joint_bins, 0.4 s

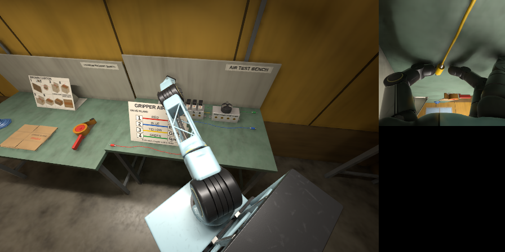R joints 15 81 -25 39 55 70 168, 963 -256 828, 18 38 -91, -86 51 4, 27, tips 0 -26 158, 30 124 158, 0 24 160, -30 122 159. Torso joints 560. Base. Camera 1 155 1709, 52 -41 -75, -62 -78 0

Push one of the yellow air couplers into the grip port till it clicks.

128 129 128 125 127 131 131 44 128 128 128 128 128 127 128 128 128 128 128 128 128 128 128 128
